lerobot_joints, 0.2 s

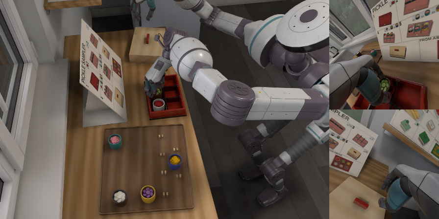R joints 36 68 45 116 58 -105 28, 541 -670 169, 6 -3 -100, 88 -48 7, 27, tips 22 34 153, 30 82 155, 6 82 154. L joints 143 -4 -97 94 76 -103 124, 651 -263 64, 0 0 -100, -88 -48 0, 30, tips 21 -23 153, 22 -91 155, 9 -55 79. Torso joints 280. Base. Camera 1027 670 1102, -27 -59 -76, -91 41 0
{"right_j1.pos": 36.5, "right_j2.pos": 68.0, "right_j3.pos": 44.9, "right_j4.pos": 115.7, "right_j5.pos": 58.0, "right_j6.pos": -105.0, "right_j7.pos": 27.7, "right_grip.pos": 23, "right_thumb_x.pos": 21.7, "right_thumb_y.pos": 34.1, "right_thumb_z.pos": 152.7, "right_index_x.pos": 29.7, "right_index_y.pos": 81.9, "right_index_z.pos": 154.6, "right_middle_x.pos": 5.8, "right_middle_y.pos": 82.0, "right_middle_z.pos": 154.1, "left_j1.pos": 143.3, "left_j2.pos": -4.4, "left_j3.pos": -96.5, "left_j4.pos": 94.3, "left_j5.pos": 76.2, "left_j6.pos": -102.8, "left_j7.pos": 123.9, "left_grip.pos": 25, "left_thumb_x.pos": 21.4, "left_thumb_y.pos": -23.1, "left_thumb_z.pos": 153.0, "left_index_x.pos": 21.7, "left_index_y.pos": -91.3, "left_index_z.pos": 154.6, "left_middle_x.pos": 8.7, "left_middle_y.pos": -55.5, "left_middle_z.pos": 78.8, "t1.pos": 279.9, "forward.pos": 0.0, "left.pos": 0.0, "turn_left.pos": 0.0}

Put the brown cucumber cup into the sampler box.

{"right_j1.pos": 36.5, "right_j2.pos": 68.0, "right_j3.pos": 44.9, "right_j4.pos": 115.7, "right_j5.pos": 58.0, "right_j6.pos": -105.0, "right_j7.pos": 27.7, "right_grip.pos": 23, "right_thumb_x.pos": 21.8, "right_thumb_y.pos": 33.9, "right_thumb_z.pos": 152.7, "right_index_x.pos": 29.6, "right_index_y.pos": 82.2, "right_index_z.pos": 154.6, "right_middle_x.pos": 5.8, "right_middle_y.pos": 83.0, "right_middle_z.pos": 154.3, "left_j1.pos": 143.3, "left_j2.pos": -4.4, "left_j3.pos": -96.5, "left_j4.pos": 94.3, "left_j5.pos": 76.2, "left_j6.pos": -102.8, "left_j7.pos": 123.9, "left_grip.pos": 26, "left_thumb_x.pos": 21.5, "left_thumb_y.pos": -22.8, "left_thumb_z.pos": 153.1, "left_index_x.pos": 22.0, "left_index_y.pos": -90.8, "left_index_z.pos": 154.6, "left_middle_x.pos": 8.8, "left_middle_y.pos": -54.7, "left_middle_z.pos": 79.5, "t1.pos": 279.9, "forward.pos": -0.2, "left.pos": 0.1, "turn_left.pos": 0.0}
